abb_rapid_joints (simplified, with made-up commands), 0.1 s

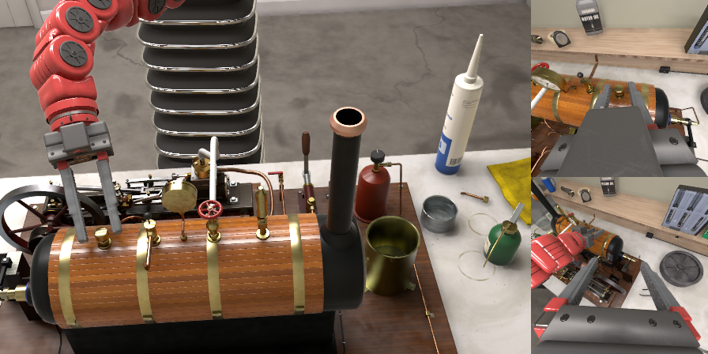R joints 64 25 -32 14 21 -33 156, 749 -207 1316, 60 51 -62, 54 -83 -16, 80. L joints -6 24 -12 7 -54 -21 56, 879 28 1172, 81 30 -51, 35 -94 -1, 32. Torso joints 842. Camera 1370 286 1782, -69 -5 -72, -5 100 -3
T_ROB_R: MoveAbsJ [63.7,24.6,-31.7,14.3,20.7,-33.4,156.3], v10, fine, tool0;
T_ROB_R: g_MoveTo 80.0;
T_ROB_L: MoveAbsJ [-6.4,24.3,-12.1,6.7,-54.1,-20.9,55.9], v10, fine, tool0;
T_ROB_L: g_MoveTo 32.3;
Set_torso [841.8];

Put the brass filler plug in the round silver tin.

T_ROB_R: MoveAbsJ [63.7,24.6,-31.7,14.3,20.6,-33.5,156.2], v10, fine, tool0;
T_ROB_L: MoveAbsJ [10.6,20.6,-20.7,10.4,-47.0,-18.3,30.7], v800, fine, tool0;
